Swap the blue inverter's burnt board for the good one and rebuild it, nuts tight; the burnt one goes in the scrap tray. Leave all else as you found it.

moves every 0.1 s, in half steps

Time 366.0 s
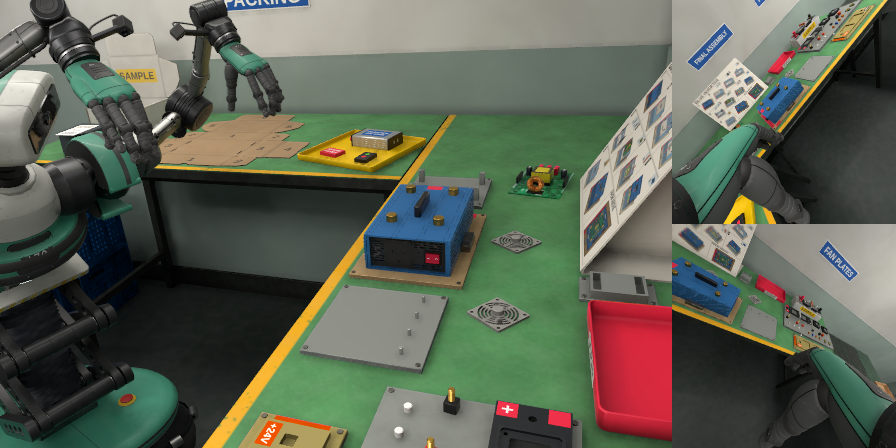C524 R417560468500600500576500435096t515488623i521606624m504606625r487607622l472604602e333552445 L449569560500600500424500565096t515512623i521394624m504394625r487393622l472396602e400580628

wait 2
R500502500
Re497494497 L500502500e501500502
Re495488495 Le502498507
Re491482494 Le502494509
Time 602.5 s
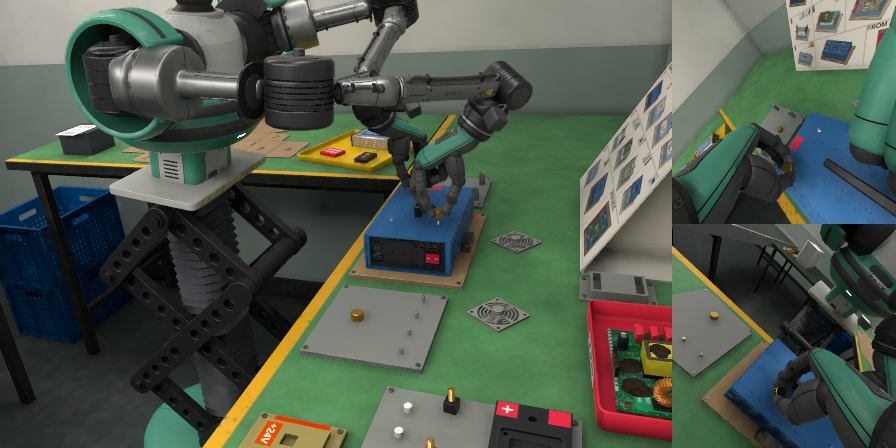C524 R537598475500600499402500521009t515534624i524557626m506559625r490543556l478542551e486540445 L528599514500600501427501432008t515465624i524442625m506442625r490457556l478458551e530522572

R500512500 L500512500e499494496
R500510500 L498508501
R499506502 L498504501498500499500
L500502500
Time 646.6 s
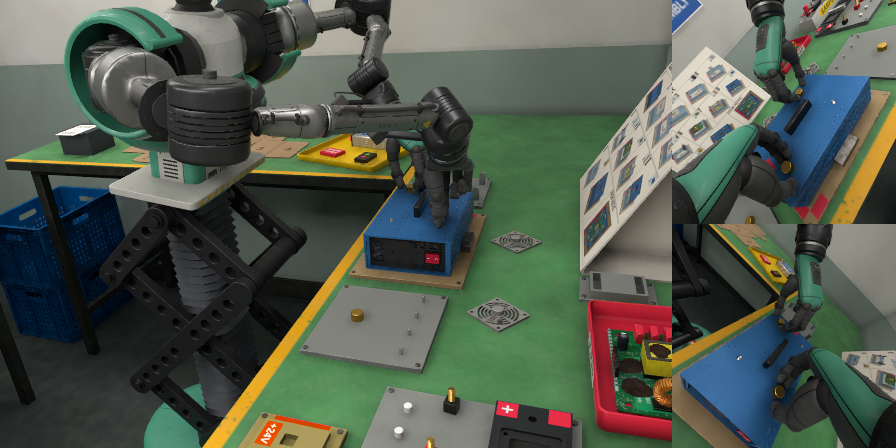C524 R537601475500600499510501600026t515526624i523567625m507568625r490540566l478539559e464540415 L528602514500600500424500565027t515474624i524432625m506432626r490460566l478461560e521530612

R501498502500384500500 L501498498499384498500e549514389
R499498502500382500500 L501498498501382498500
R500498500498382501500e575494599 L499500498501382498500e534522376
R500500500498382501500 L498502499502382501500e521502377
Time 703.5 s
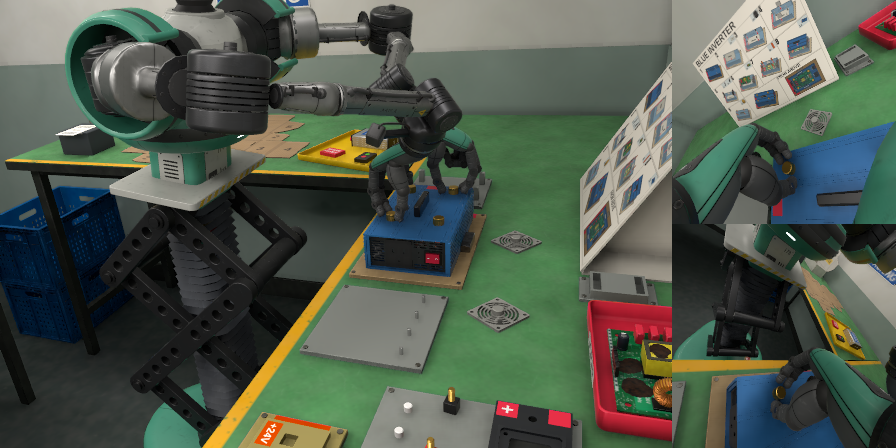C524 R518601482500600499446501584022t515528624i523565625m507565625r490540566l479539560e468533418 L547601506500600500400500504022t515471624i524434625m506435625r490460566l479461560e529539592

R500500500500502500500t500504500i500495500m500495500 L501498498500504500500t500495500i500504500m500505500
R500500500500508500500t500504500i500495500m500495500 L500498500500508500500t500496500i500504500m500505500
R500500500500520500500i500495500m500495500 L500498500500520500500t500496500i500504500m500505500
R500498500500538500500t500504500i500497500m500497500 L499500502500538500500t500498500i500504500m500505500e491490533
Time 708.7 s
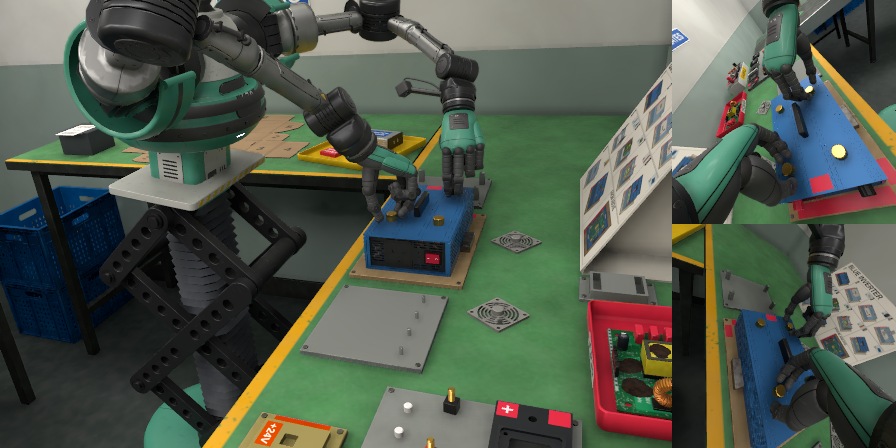C524 R517601482500600499587500550026t515526624i524567625m506566624r490540566l479540559e452509413 L547601506500600501509499600027t514474625i524432625m506433625r490460566l479460559e525532605

R502500501502440501500m500503502l500499501 L502500501498440499500
R504498499502454501500m500501501e516448540 L499500502498452499500e494470509
R507496498501466498500 L498496499498462499500
R502500501500468500500 L496498499500468500500
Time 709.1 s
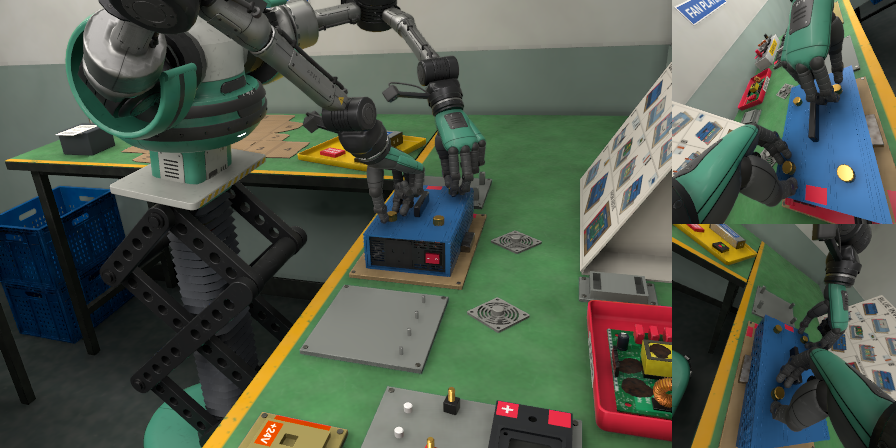C524 R518601482501600499567500574027t515526624i524567625m506568626r490540566l479539560e455501418 L547601506500600500477500597027t514474625i524432625m506433625r490460566l479460559e523526608

R499500498500468500500 L497500497500470500500e499506504
R498500499500468500500 L499500498500470500500
R500498500500468500500e486570469 L499500502500468500500e498522506
R499498502500466500500 L501498502500466500500
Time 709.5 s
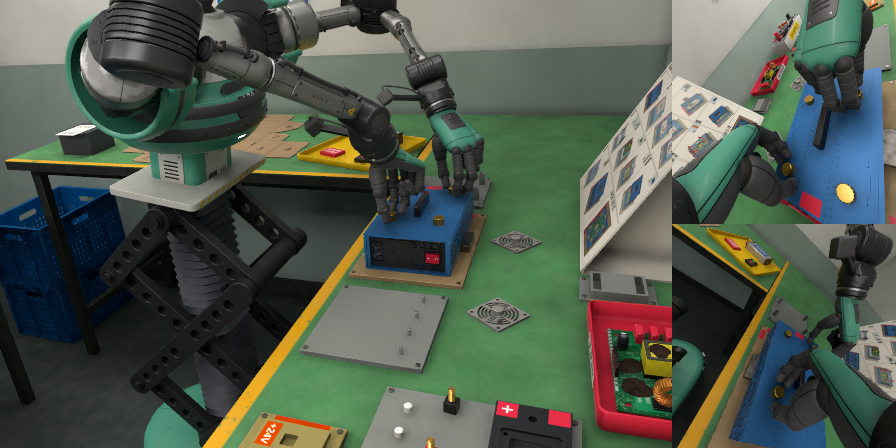C524 R518601482500600499549500587027t515526624i524567625m506568626r490540566l479539560e452515410 L547601506500600500457500590027t514474625i524432625m506433625r490460566l479460559e523528608

R498500499500448500500e502580484 L498502501500448500500e502542501
R498502499500420500500 L498504499500420500500
R501502498499398502500 L500502500501398498500
R502498501500386500500 L503496497499386498500
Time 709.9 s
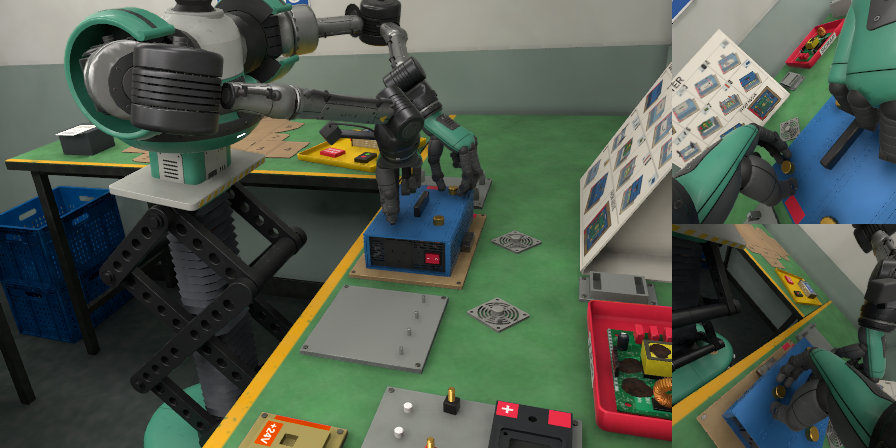C524 R518601482500600499495501600027t515526624i524567625m506568626r490540566l479539560e456529410 L547601506500600501415499553027t514474625i524432625m506433625r490460566l479460559e525534606

R501500502500394500500e572524549 L501498498499396498500
R499498502500416500500 L498498499499416498500
R499498502500446500500 L498500499501446498500
L498500499502474499500
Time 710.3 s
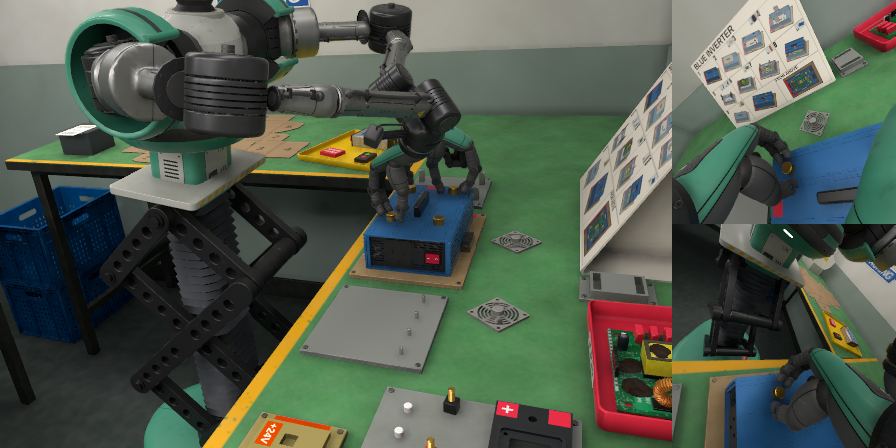C524 R518601483501600500446500584027t515526624i524567625m506568626r490540566l479539560e467533418 L547601506501600499400501505027t514474625i524432625m506433625r490460566l479460559e529538593

R500500500498494501500
hold
R500500500500500500500
hold
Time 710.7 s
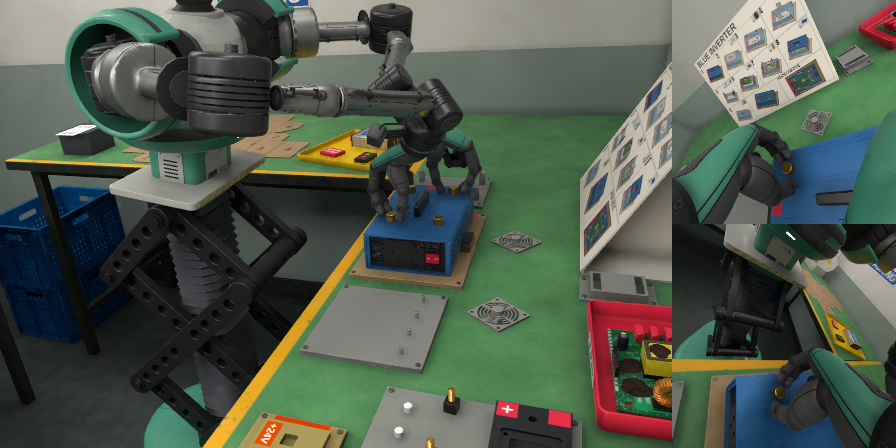C524 R518601482500600500446500584027t515526624i524567625m506568626r490540566l479539560e468533418 L547601506501600501400501504027t514474625i524432625m506433625r490460566l479460559e530538591

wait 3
L500500500
hold
hold
Rt500502500i500498500m500496499 L502500501t501496500i500502500m500503500
R498498499t500505500i500496500m500494499 Lt501494500i500504500m500505500
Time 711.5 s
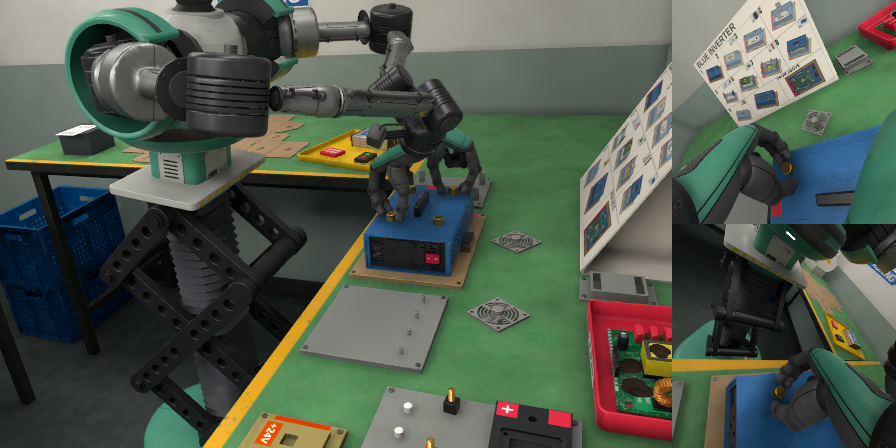C524 R518601482500600500446500584024t515527624i524566625m506566625r490540566l479539560e468533418 L547602506501600501400501504023t515472625i524433625m506434625r490460566l479460559e530538591

R498498499500504500500m500495500 L502498501499502502500t500494500
R498500499500508500500t500504500i500496500m500496500 L500498500499508502500t500495500i500504500m500505500
R500500500500520500500t500504500i500496500m500496500 L500498500500520500500t500495500i500504500m500505500
R500500500500538500500t500504500i500496500m500495500e478490482 L499500502500538500500t500500499i500504500m500505500
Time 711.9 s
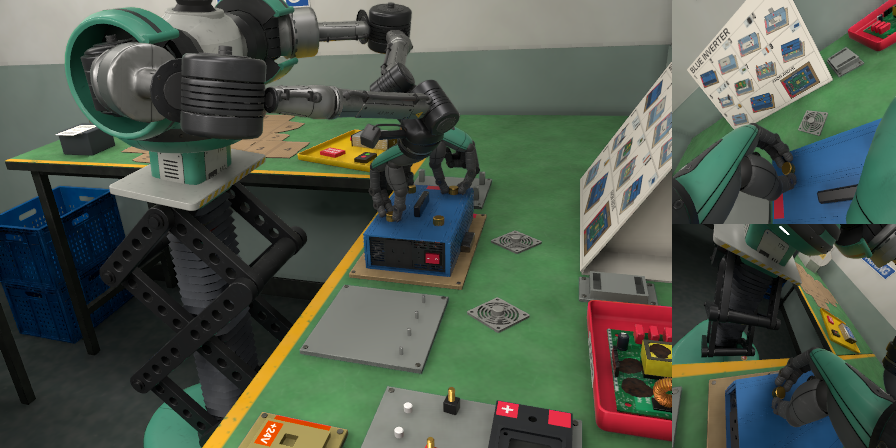C524 R518601482500600500454500589014t515532624i524561625m507561625r490540566l479539560e467533417 L547601506500600501401500513014t515468625i524438625m506440626r490460566l479460559e529538593

R501500498498570499500t500499500i500496500m500501500 L499500502500570500500i500504500m501500500
R501500498498598499500i500496500e434474455 L499500502502598501500i500504500e475484576
R499500498501612498500t500506498i499498499m500495498 L498500501501612502500t500492498i500501499m500503498
R501498498501612496500t501516495i498494497m499490496r500500497l500501498e439444471 L498500501501612502500t501483496i499506498m499508497r500500497l500500498e478466552
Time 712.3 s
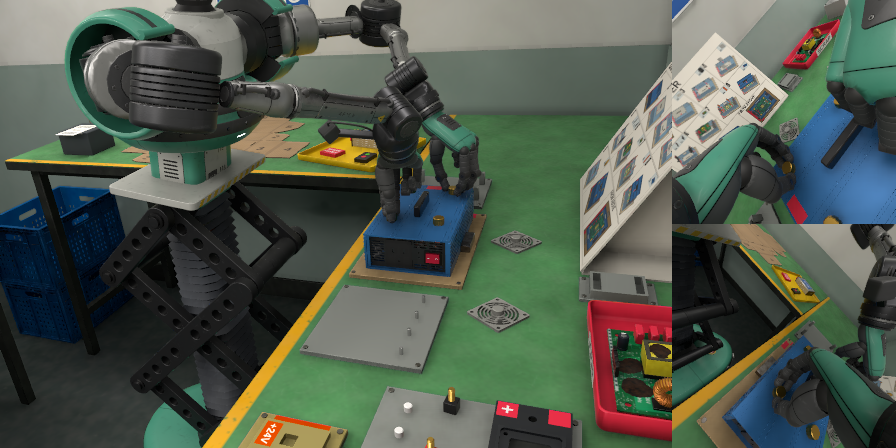C524 R518601482500600499518501598012t515534624i524560625m507561625r490540566l479539560e456529409 L547601506500600502430499571012t515467624i524439625m506440625r490460566l479460559e525535606

R501498498501594498500t503524492i498490496m499486495l501500497 L500498500498594501500t502475492i498511496m499513495e487454525
R502498499501574498500t503523491i498488495m499487494r500500497l501501497e481428507 L500496500498574501500t502477491i498513495m499513494r500500497l501500497e494456507
R502498499501560498500i498488496r500500497l501501497 L501498498498560501500t502476490m499514493r500500497
R501498498501556498500t501522491r500500497e495458509 L501498498500558500500r500500497l501499498
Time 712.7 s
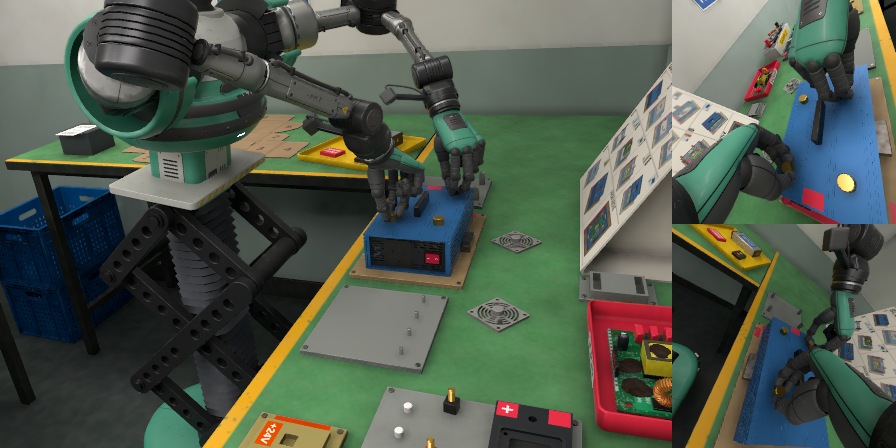C524 R517601482500600499564500577009t516535624i524559625m506559625r490540562l479540555e451515409 L547601506500600501473499596008t515465624i524441625m505442625r490460562l479460556e523528608

R500498500500560500500r500500497l500500498e491506494 L500498500500560500500i497511496m500513494r500500497l500500498
R500500500502564501500m500489495r500500497l500500498e486548482 L501498498502564501500r500500497l500500498e505510495
R500500500500568500500e491566481 L501498498502566501500
R501500498500576500500r500501497l500501498e505568489 L501498498501576502500r500499498l500499498e515534469
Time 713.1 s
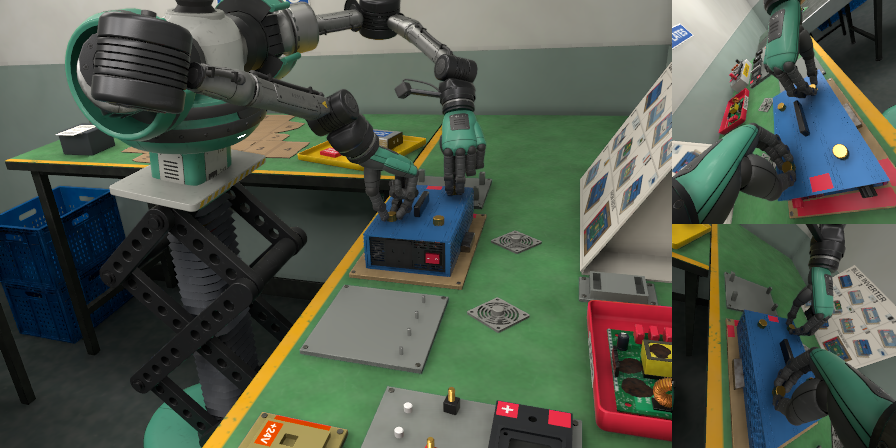C524 R517601482500600499591500542009t516536624i524559625m506560625r490540559l479540553e449522407 L548601506501600501517499599009t517465624i524440625m506442625r491460559l479460554e525531606

R502498499500594500500 L500498500501594502500
R502500499501608498500 L500500500499610502500
R502498499499616498500t501522491m499488494r499501499l500501499e586520550 L498500499501616502500t500476490m500512494r499499499l500499498e523520407
R503498497499618498500 L498500499502618501500
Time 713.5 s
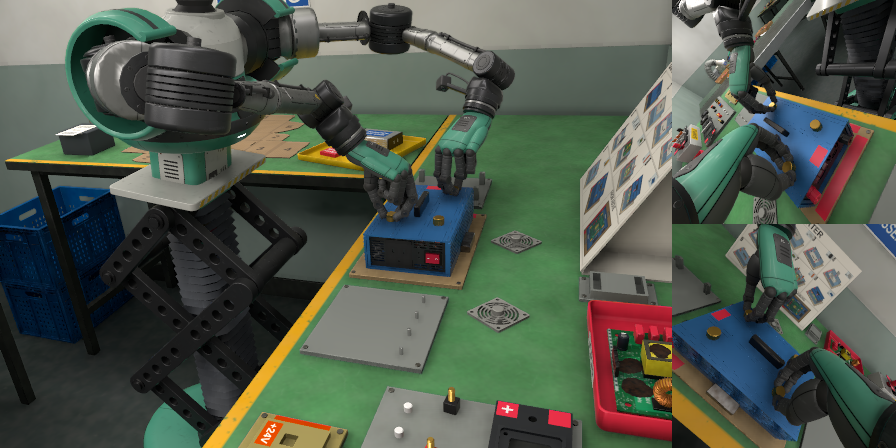C524 R517601483500600500595500470009t516535624i524559625m506559625r490542557l478542551e459530411 L548601506500600500579500561009t517465624i524440625m506442625r490459557l478459551e529538592

R503498497498620499500e592522575 L498500499502618501500e515502386
R501498496500620500500e583522576 L498500501502618501500t499476490r500499499
R501498498499618502500t501524490i498491496m499491495r500501499e575494583 L498500501504618501500
R501498498499608502500e561464581 L499500502504610499500
